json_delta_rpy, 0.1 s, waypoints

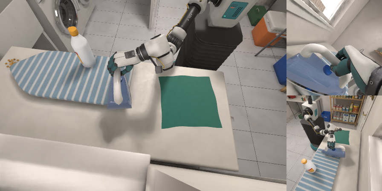R 615 -584 204, 18 -47 -87, 32 -81 50, 6, tips 15 35 122, 17 57 124, 4 55 123, -12 56 121, -29 60 109. Camera 943 -436 709, -44 -3 -90, -13 99 3

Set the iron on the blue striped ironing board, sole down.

{"arm": {"position": {"x": -35.6, "y": -48.6, "z": 4.2}, "rotation": {"roll": -0.2, "pitch": 0.2, "yaw": -9.7}, "grip": 0.00, "thumb": {"thumb_x": -1.5, "thumb_y": 30.5, "thumb_z": -15.0}, "index": {"index_x": 3.0, "index_y": -20.4, "index_z": -8.7}, "middle": {"middle_x": 0.1, "middle_y": -1.5, "middle_z": -1.0}, "ring": {"ring_x": 0.4, "ring_y": -1.8, "ring_z": -0.9}, "little": {"little_x": 0.4, "little_y": -3.6, "little_z": -1.0}}}
